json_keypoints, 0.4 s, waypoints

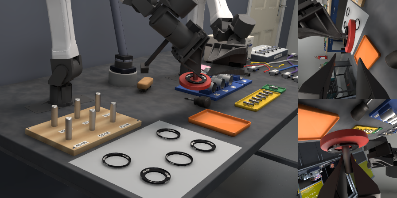R 348 -57 135, 35 75 -56, -82 53 21, 15. L 332 36 131, 36 -88 -30, -9 28 -95, 45. Camera 940 -905 378, -63 71 -31, 73 68 8
{"right": {"points": [306.3, -147.1, 201.9, 362.1, -66.1, 131.0, 333.7, -47.7, 138.1]}, "left": {"points": [288.7, 141.7, 166.6, 329.2, 44.8, 100.1, 334.9, 26.4, 161.9]}}

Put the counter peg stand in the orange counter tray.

{"right": {"points": [360.4, -118.5, 181.4, 429.5, -60.0, 101.7, 411.5, -43.3, 102.2]}, "left": {"points": [285.0, 172.7, 193.8, 329.6, 92.2, 110.3, 324.5, 58.4, 165.4]}}
